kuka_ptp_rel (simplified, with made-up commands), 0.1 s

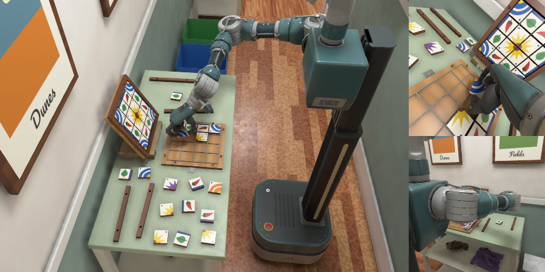R joints 76 21 -93 100 43 -62 73, 535 119 50, -5 14 -99, 94 34 0, 24, tips 16 20 106, 16 74 107, 7 44 63, -10 42 56, -22 42 51. Torso joints 708. Base. Camera 349 1054 1105, 7 -66 -74, -99 -10 0

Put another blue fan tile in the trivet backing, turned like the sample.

PTP_REL {A1 -0.68, A2 -3.91, A3 0.32, A4 -3.71, A5 -1.44, A6 -2.40, A7 3.46}
GRIP(9.3)
SET_torso({t1 1.0})
